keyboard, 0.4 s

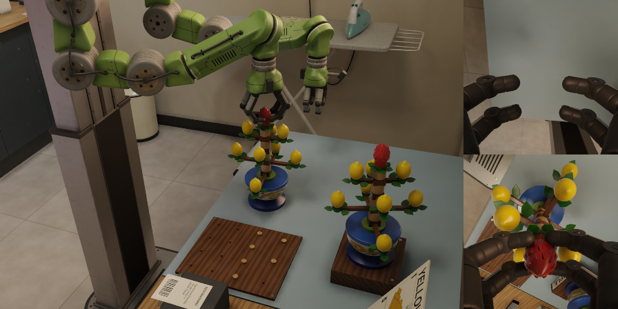R 56 633 1203, 0 100 0, 96 0 26, 9, tips 18 -14 130, 18 12 130, -18 12 130, -18 -12 130. L 227 729 1445, 0 100 0, -31 0 -95, 42, tips 18 29 131, 18 -29 131, -18 -29 131, -18 29 131. Base. Camera 899, -3 52 85, 100 5 0

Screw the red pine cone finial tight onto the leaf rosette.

R> e46 x9 L> x1
